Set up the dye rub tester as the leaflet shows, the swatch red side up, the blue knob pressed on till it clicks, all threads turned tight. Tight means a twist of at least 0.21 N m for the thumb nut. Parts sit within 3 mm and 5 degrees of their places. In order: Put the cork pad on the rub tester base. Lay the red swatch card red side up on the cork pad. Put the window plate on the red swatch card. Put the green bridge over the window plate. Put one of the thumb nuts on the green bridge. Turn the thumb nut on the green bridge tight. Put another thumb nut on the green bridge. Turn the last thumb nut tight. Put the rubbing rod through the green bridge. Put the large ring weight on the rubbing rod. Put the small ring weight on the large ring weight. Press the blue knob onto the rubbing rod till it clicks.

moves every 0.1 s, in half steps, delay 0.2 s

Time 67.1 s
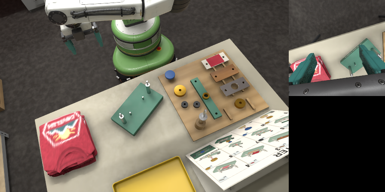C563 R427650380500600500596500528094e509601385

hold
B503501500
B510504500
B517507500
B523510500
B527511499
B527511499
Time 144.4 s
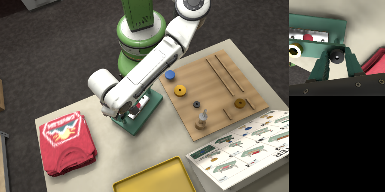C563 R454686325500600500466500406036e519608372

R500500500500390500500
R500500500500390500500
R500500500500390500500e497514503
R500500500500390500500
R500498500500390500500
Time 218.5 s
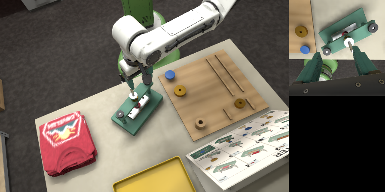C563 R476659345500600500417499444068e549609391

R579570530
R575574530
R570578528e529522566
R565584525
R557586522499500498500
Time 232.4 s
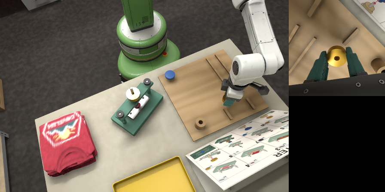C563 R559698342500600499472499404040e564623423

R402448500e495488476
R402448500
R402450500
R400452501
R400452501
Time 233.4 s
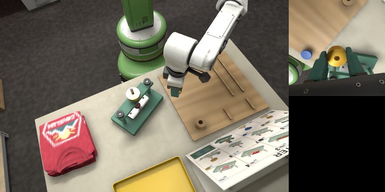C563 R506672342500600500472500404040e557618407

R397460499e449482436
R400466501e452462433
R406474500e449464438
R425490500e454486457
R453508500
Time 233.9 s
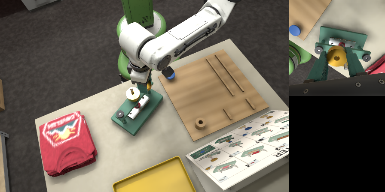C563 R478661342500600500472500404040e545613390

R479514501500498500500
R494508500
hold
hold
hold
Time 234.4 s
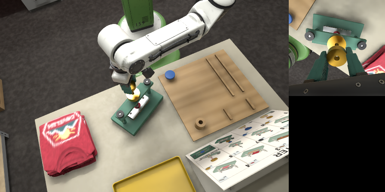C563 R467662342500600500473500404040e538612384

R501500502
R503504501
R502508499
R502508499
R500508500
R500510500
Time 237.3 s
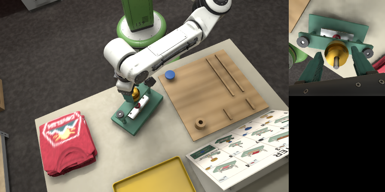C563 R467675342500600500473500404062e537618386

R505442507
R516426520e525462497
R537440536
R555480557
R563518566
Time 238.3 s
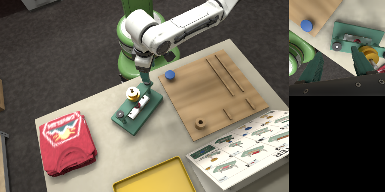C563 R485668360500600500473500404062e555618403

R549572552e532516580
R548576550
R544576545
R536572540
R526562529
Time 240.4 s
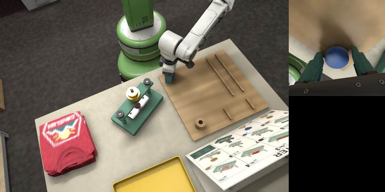C563 R505711381500600500473500404062e563631437

hold
hold
hold
hold
hold
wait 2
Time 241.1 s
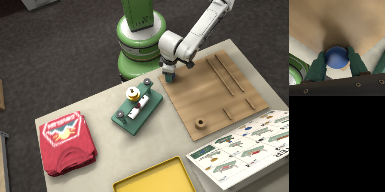C563 R505712381500600500473500404047e563631437

R499488498
R497468499
R491444493
R482424481
R470416471
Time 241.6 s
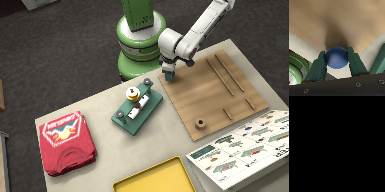C563 R505707381500600500473500404046e564630437

R463416463
R456420456
R452424451
R450428450
R449432448
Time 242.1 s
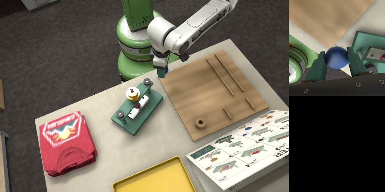C563 R496685371500600500473500404046e563624423

R448434445
R445436443
R443440442
R442444440e454450421
R442452440e455438425
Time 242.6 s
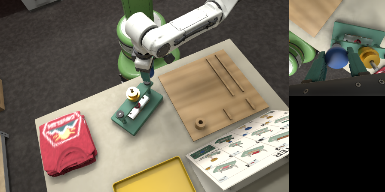C563 R483668358500600500473500404046e553618401

R445464443e451452437
R456486456
R476510475
R490518489
hold
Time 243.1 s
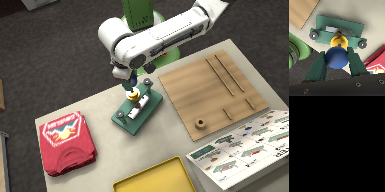C563 R468658342500600500473501404046e540607383

hold
hold
R500502500
R502506499
R502510499
R500510500
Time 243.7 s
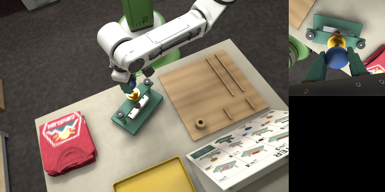C563 R467660342500600500473500404046e538608383

R500510500
R500510500
R500512500
R500500500
hold
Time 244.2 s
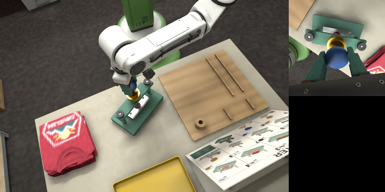C563 R467663341500600500473500404046e538610383

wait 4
R500502500
R500506500
R500510500
R500516500
R500500500
hold
hold
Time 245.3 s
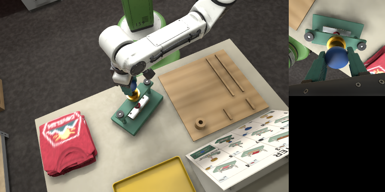C563 R467663341500600500473500404046e538610383

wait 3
R500498500
R500492500
R500486500
hold
R499496503
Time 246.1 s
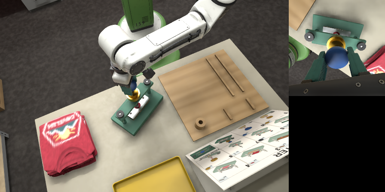C563 R467662341500600500473500404046e538610383

hold
hold
R500500500
R501502502
R500506504
R500508504
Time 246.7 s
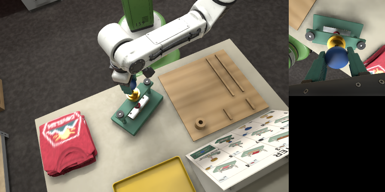C563 R467661341500600500473500404046e538609383

R501510502
R500510500
R500510500
R500510500500502500500
R500510500
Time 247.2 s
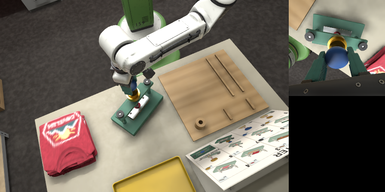C563 R467663342500600500473500404046e538610384

R500510500
R500510500
R500510500
R500500500
hold
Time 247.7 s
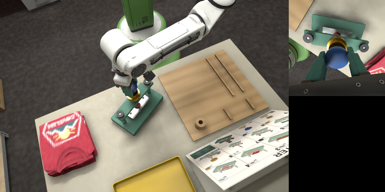C563 R467666342500600500472500404046e538612384

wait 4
R499506503
R499514503
R500518500
R500522500
R500522500
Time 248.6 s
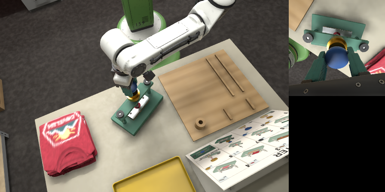C563 R467666342500600500472500404046e538612384

R501520502
R501514502
R501506502
R500500500
R500496500
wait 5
R500498500
hold
hold
hold
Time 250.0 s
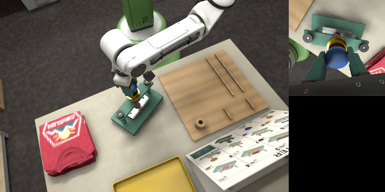C563 R467666342500600500472500404046e538612384

hold
hold
hold
hold
R500500500500500500520
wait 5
R501494502
R501476502
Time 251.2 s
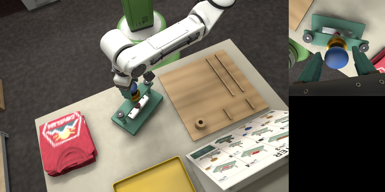C563 R467666342500600500472500404066e538612384

R502458506
R503446526
R509442548e529460504
R514448567e540452511
R516460577e539464518
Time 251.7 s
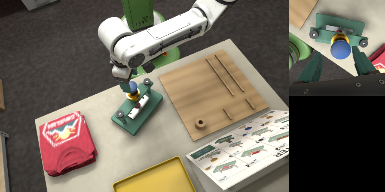C563 R468659344500600500472500404066e540609384

R513474576e537464518
R512488566e530472517
R509502548e520490514
R504510528
R502508512
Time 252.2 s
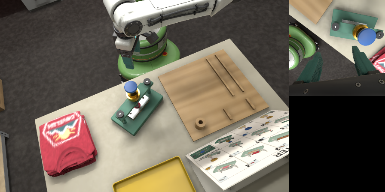C563 R471649364500600500472500404066e549599388

hold
R501500502
hold
hold
hold
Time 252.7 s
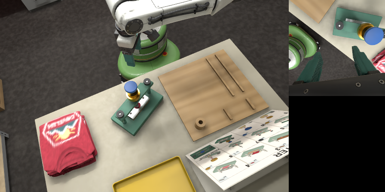C563 R472651367500600500472500404066e551600389

hold
hold
hold
hold
hold
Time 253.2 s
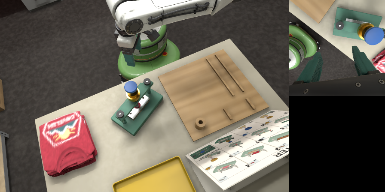C563 R472651367500600500472500404066e551600389

done
